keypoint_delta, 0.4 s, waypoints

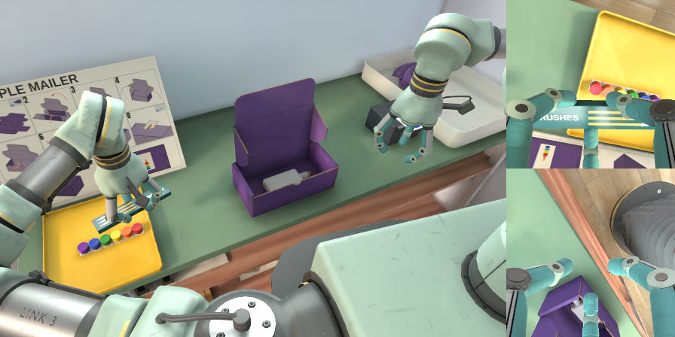R 322 488 526, 0 100 0, -58 0 -81, 45, tips 0 -31 147, 26 15 147, -26 15 147. L -249 560 418, -3 100 3, -34 2 -94, 41, tips 0 28 145, 24 -12 145, -27 -15 146. Base. Camera 665, 0 73 69, 100 0 0

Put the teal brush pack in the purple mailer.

R500500499503500506498500498t500500500i500500500m500499500 L598487468506500513497500486t500496498i491501497m511506496 B501500500
